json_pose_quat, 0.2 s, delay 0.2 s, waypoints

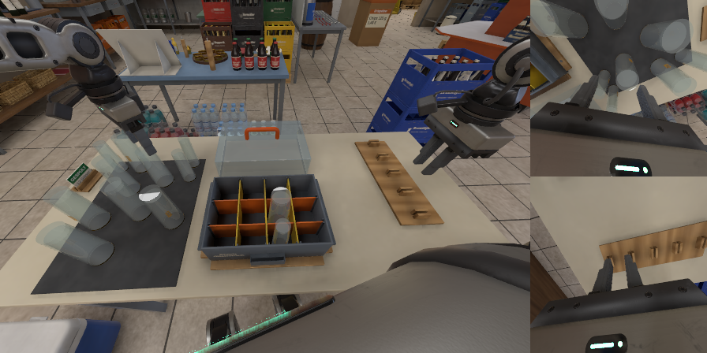R 257 -453 172, 1 0 -100, 96 -28 1, 22. L 545 159 168, 0 0 -100, 83 55 0, 69. Base. Head -19 50. Camera 113 -24 460, 60 -21 -77, -32 -95 0
{"right": {"position": [0.257, -0.453, 0.172], "rotation": [0.001, 0.800, 0.600, 0.003], "gripper": 0.022}, "left": {"position": [0.545, 0.159, 0.168], "rotation": [0.000, 0.473, 0.881, -0.002], "gripper": 0.069}, "base": [0.000, 0.000, 0.000], "head": [-0.327, 0.879]}

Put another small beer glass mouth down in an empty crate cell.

{"right": {"position": [0.257, -0.452, 0.172]}, "left": {"position": [0.557, 0.169, 0.165], "rotation": [0.001, 0.476, 0.879, 0.001]}}
